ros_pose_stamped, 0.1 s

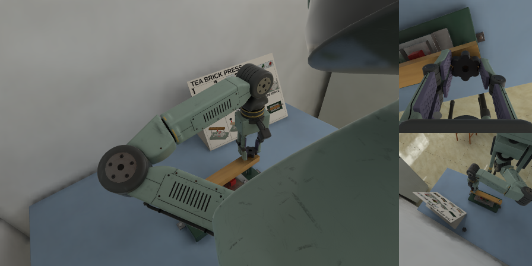R 523 -97 152, 1 0 -100, -16 -99 0, 40. Base. Camera 130 206 665, 71 -26 -65, -43 -89 -12
pose: {position: {x: 0.5235, y: -0.0973, z: 0.1523}, orientation: {x: 0.997, y: -0.080, z: 0.003, w: 0.000}}
gripper: {position: 0.0397}
base: {forward: 0.0000, left: 0.0000, turn_left: 0.000}

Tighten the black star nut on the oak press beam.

pose: {position: {x: 0.5214, y: -0.0981, z: 0.1524}, orientation: {x: 0.947, y: -0.323, z: -0.001, w: -0.002}}
gripper: {position: 0.0308}
base: {forward: -0.0002, left: 0.0000, turn_left: 0.000}
